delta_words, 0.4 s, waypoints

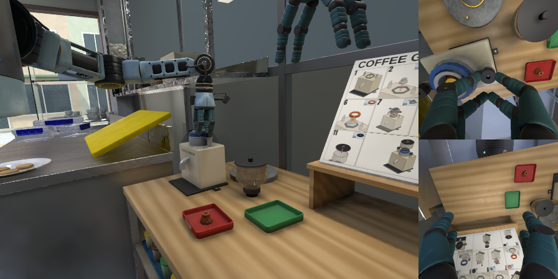R 175 -65 399, 0 100 0, -36 0 93, 112, tips 19 -66 131, 19 66 131, -19 66 131, -19 -66 131. L -27 120 801, -8 100 -2, 26 0 -97, 19, tips 19 17 131, 19 -18 131, -19 -7 127, -19 6 127. Base. Camera 324, -1 18 98, 100 6 0

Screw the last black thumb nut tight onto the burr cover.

R right 0 L right 8 near 9 ccw 42 open 11t500507500i500493500m500491501r500509501 B500500500
